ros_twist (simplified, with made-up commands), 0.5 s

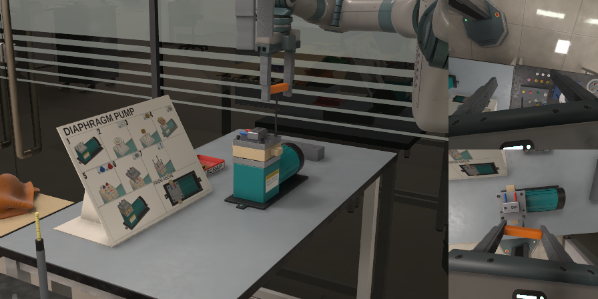R 465 -264 290, 0 0 -100, -50 -87 0, 79. L 377 460 533, 0 0 -100, 0 100 0, 128. Base. Camera 198 1347 640, 24 -93 -30, -97 -25 0

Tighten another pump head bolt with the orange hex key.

right_twist: {linear: {x: 0.000, y: 0.000, z: 0.000}, angular: {x: -0.02, y: 0.00, z: 2.06}}
right_gripper: {position: 0.069}
left_twist: {linear: {x: 0.000, y: 0.000, z: 0.000}, angular: {x: 0.00, y: 0.00, z: 0.00}}
left_gripper: {position: 0.128}
cmd_vel: {linear: {x: 0.000, y: 0.000}, angular: {z: 0.000}}
